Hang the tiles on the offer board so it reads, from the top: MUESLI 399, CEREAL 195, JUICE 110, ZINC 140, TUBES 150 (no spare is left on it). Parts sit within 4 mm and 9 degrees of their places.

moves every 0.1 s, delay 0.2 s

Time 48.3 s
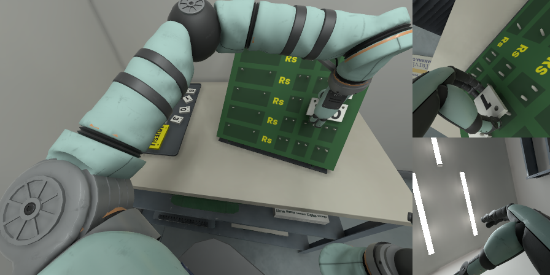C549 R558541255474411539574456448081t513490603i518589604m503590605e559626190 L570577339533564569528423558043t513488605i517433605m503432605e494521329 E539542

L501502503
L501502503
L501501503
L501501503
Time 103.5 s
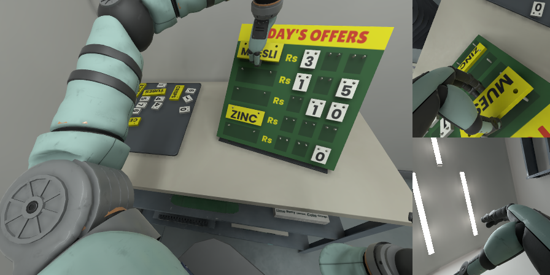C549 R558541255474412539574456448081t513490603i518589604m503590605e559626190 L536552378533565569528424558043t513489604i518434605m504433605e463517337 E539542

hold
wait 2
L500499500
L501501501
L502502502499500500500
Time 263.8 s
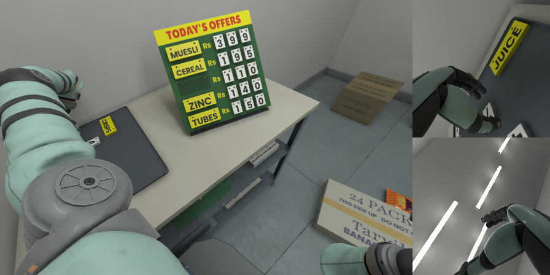C549 R558541255474412539573456448081t513490603i518589604m503590605e560626190 L355603351515594469575510566042t513488604i518434605m504434605e405536321 E539542

L459509494515504507500
L469510498513503507500
L479509500510502506500
L487506500506501504500
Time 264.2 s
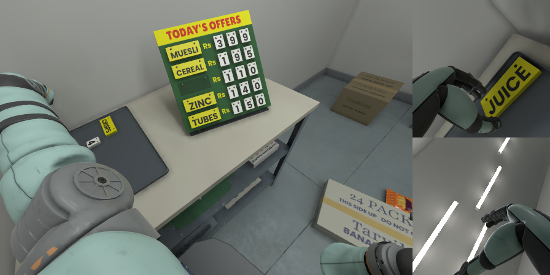C549 R558541255474412539573456448081t513490603i518589604m503590605e561626190 L333607347506599490579502562042t513488604i518434605m504434605e401538317 E539542

L494502499503501502500
hold
hold
L500497499
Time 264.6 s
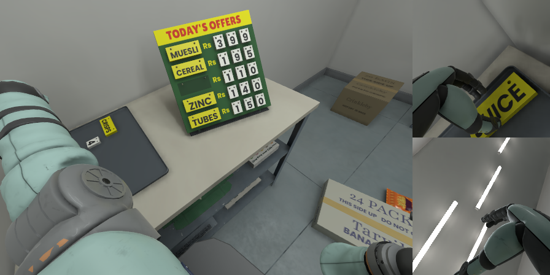C549 R558541255474412539573456448081t513490603i518589604m503590605e561626190 L327610348500600500580500560042t513488604i518434605m504434605e400540317 E539542

hold
hold
hold
hold
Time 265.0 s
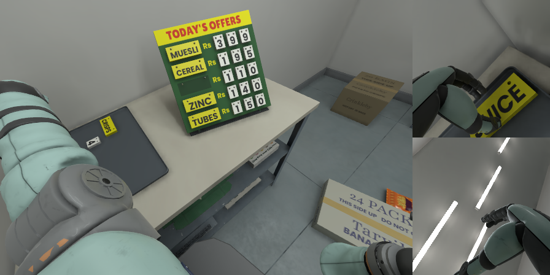C549 R558541255474412539573456448081t513490603i518589604m503590605e560626190 L327610348500600500580500560042t513488604i518434605m504434605e400540317 E539542

L502498498
L503498498
hold
hold
hold
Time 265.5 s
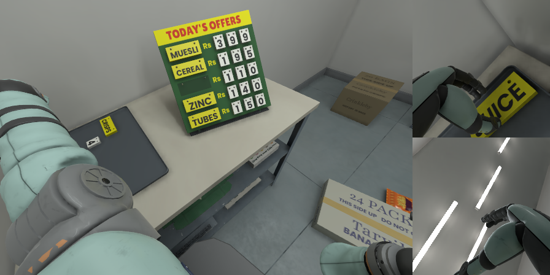C549 R558541255474412539573456448081t513490603i518589604m503590605e560626190 L327610348500600500580500560042t513488604i518434605m504434605e400539317 E539542

L500502498t500505500i500494500m500494500
L500506498
L500505498m500495500
L500504498
hold
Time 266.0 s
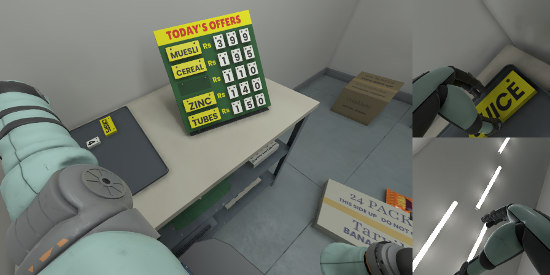C549 R558541255474412539573456448081t513490603i518589604m503590605e560626190 L327612348500600500580500560049t513491604i518430605m504430605e400541317 E539542

L501499499
L501499499
L501500499
L501501499
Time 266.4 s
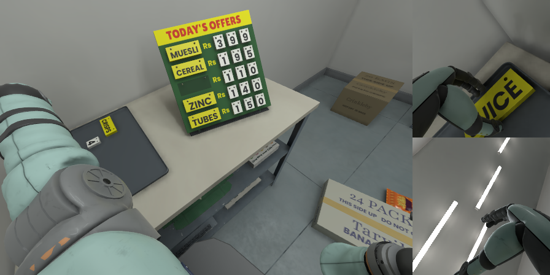C549 R558541255474412539573456448081t513490603i518589604m503590605e560626190 L327614348500600500580500560052t513493604i518428605m504428605e400542317 E539542

L502501499
L502502499
L501502499
hold
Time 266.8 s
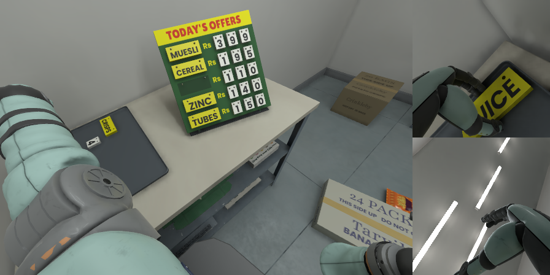C549 R558541255474412539573456448081t513490603i518589604m503590605e560626190 L327615348500600500580500560052t513493604i518428605m504428605e400543317 E539542

L501499498
hold
hold
Lt500496500i500503500m500503500
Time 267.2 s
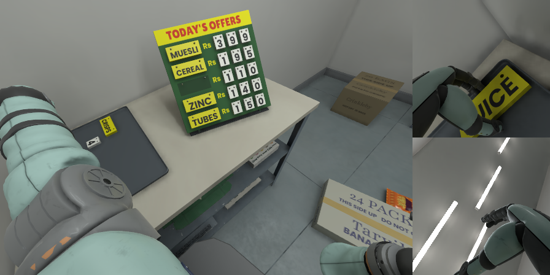C549 R558541255474412539573456448081t513490603i518589604m503590605e560626190 L327616348500600500580500560052t513493604i518428605m504428605e400543318 E539542

L500500499t500494500i500505500m500505500
Li500505500
L501499499t500495500i500505500m500505500
L501497499t500501500i500501500m500505500
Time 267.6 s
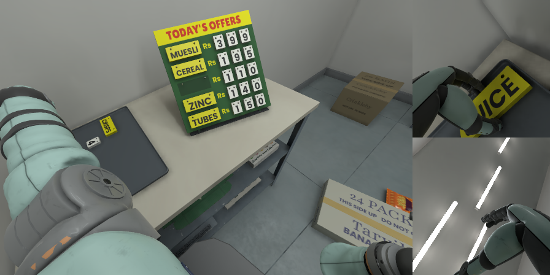C549 R558541255474412539573456448081t513490603i518589604m503590605e560626190 L327616348500600500580500560047t513491604i518431605m504430605e400544318 E539542

L501494499t500496500i500503500m500501500
L500490498t501488499i500507500m500502500
L502487497t501480497i500511499m500504499
L510484497501496497500t501480496i499512498m500506498
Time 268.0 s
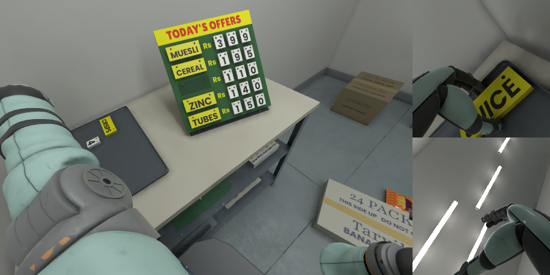C549 R558541255474412539573456448081t513490603i518589604m503590605e561626190 L328615348500600500580500560045t513491605i518433605m504433605e400543317 E539542

L519483497502491492500t501480496i499514497m500508498
L527483496502488489500
L534482496502485486500i500514498
L541480496502481483500i500513498
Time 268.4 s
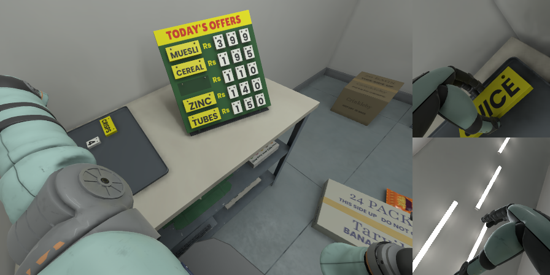C549 R558541255474412539573456448081t513490603i518589604m503590605e560626190 L333608347507600502574493567043t513488604i517433605m503433605e400537316 E539542

L546479496502479481500
L548479496503479479500
L548481496503479479500
L547483496502479478500
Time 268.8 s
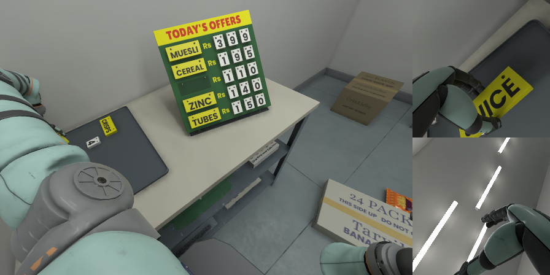C549 R558541255474412539574456448081t513490603i518589604m503590605e560626190 L352601347530595511548475584043t513488604i518433605m503433605e399528311 E539542

L547485497501479477500
L546487498500480477500
L545489498500480477500e495494487
L544491499500480477500
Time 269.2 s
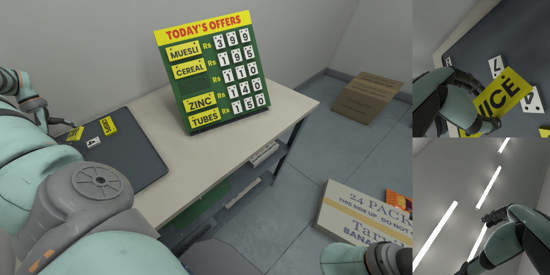C549 R558541255474412539573456448081t513490603i518589604m503590605e560626190 L376593347555578529504462593043t513488604i518433605m503433605e398519304 E539542

L543491500499481476500
L541491501498482476500
L541492502498482476500
L540492502498482476500
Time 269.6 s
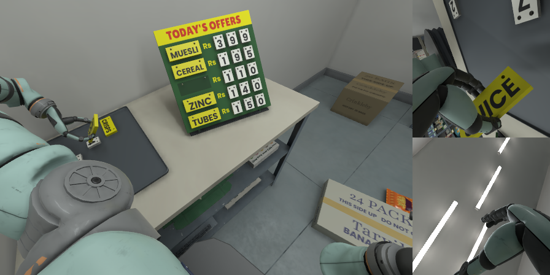C549 R558541255474412539573456448081t513490603i518589604m503590605e560626190 L393590348566560544470467590043t513488604i518433605m503433605e396518299 E539542

L539492503498483475500
L538492503498484475500
L538491504497484475500
L538491504496483476500
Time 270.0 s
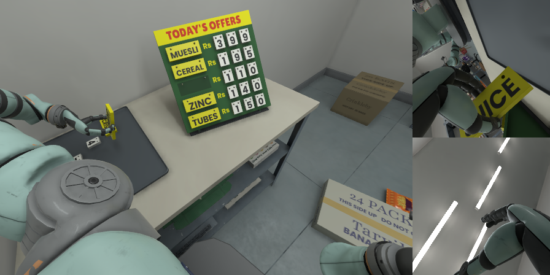C549 R558541255474412539573456448081t513490603i518589604m503590605e560626190 L411586351570536561439487578043t513488604i518433605m503433605e395517296 E539542

L538491504496483476500
L538490505496484475500
L537489505496484475500
L537488506495483476500
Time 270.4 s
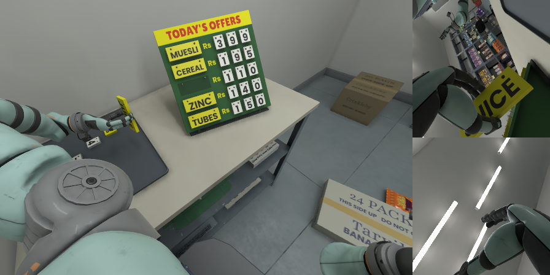C549 R558541255474412539573456448081t513490603i518589604m503590605e560626190 L427582354562515577422517560043t513488604i518433605m503433605e394517295 E539542

L537488507494483477500
L537487507494484477500
L537486508493484477500
L537486510492483477500
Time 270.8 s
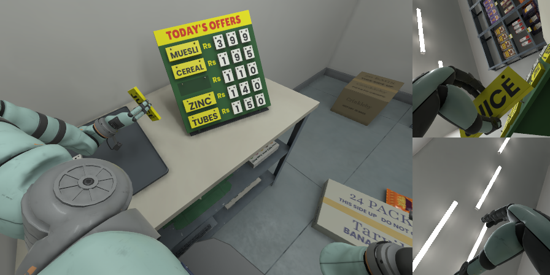C549 R558541255474412539573456448081t513490603i518589604m503590605e560626190 L443577358544502590422550537043t513488604i518433605m503433605e394520297 E539542

L537486511491483477500
L536486512489484478500
L535486514487484480500
L534487515486483481500
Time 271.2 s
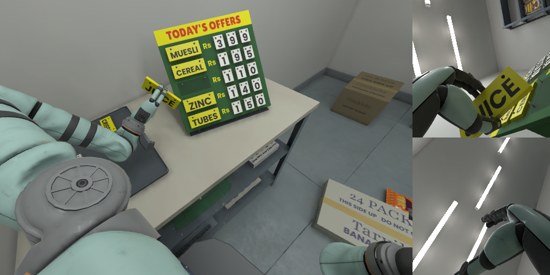C549 R558541255474412539574456448081t513490603i518589604m503590605e560626190 L460570364518504598442581508043t513488604i518433605m503433605e398527309 E539542

L532489516485483482500
L529492516484483483500
L526495515483483484500
L523498514482482484500
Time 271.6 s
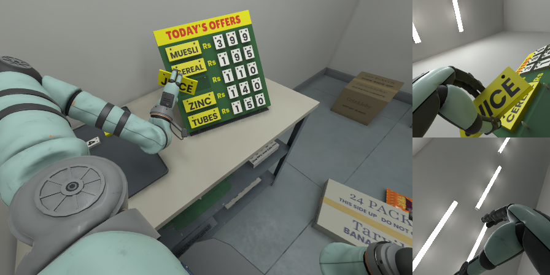C549 R558541255474412539574456448081t513490603i518589604m503590605e560626190 L472567371499521598465592480043t513488604i518433605m503433605e405531320 E539542

L520502514482482485500
L516507512484483486500
L512511511487484488500
L509512509490486490500e528498512
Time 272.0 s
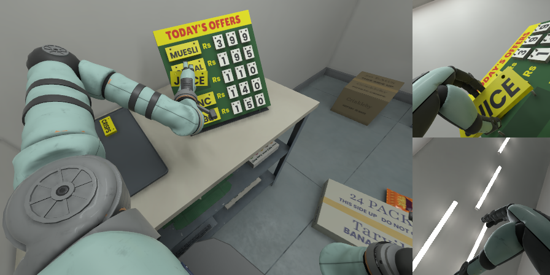C549 R558541255474412539574456448081t513490603i518589604m503590605e560626190 L481568378482548586497587451043t513488604i518433605m503433605e420532332 E539542

L507511506492489493500
L505507504495492495500
L502504502497495497500
L500502500
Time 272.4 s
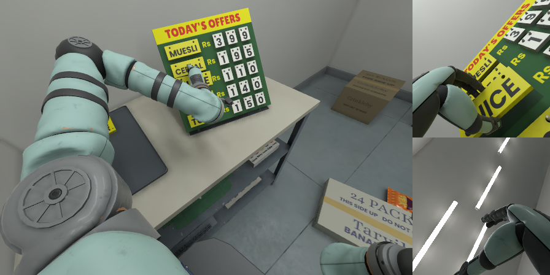C549 R557540254474412539574456448081t513490603i518589604m503590605e559626190 L483574381474562574519578441043t513488604i518433605m503433605e432531337 E539542

L500500499500499499500
hold
hold
hold
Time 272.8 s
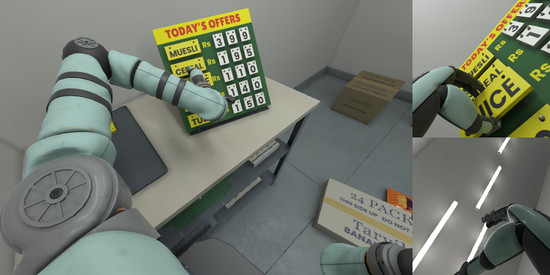C549 R557540254474412539573456448081t513490603i518589604m503590605e560626190 L484576382473564572523577440043t513488604i518433605m503433605e434532338 E539542

L499499500500501500500
L497500502501501500500
L497500503501501500500
L498501503
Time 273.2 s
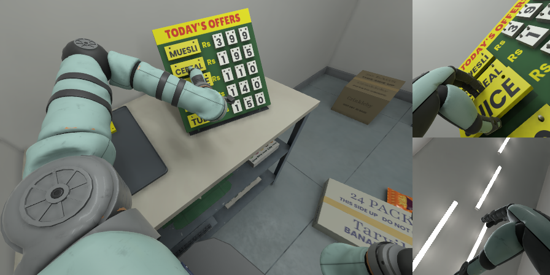C549 R557540254474412539574456448081t513490603i518589604m503590605e560626190 L483576383474564572523577440043t513488604i518433605m503433605e434532338 E539542

L499502502
L499502502
L499501502
L499501502
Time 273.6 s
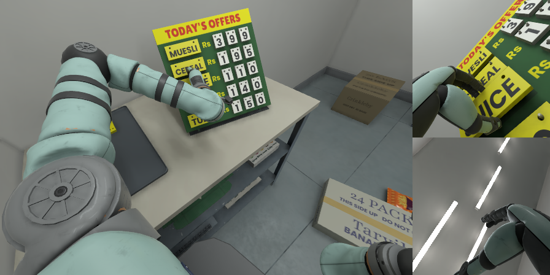C549 R557540254474412539573456448081t513490603i518589604m503590605e560626190 L483578385474564572522577440043t513488604i518433605m503433605e432534338 E539542

L499502502
L499502502
L499501502
L499500501
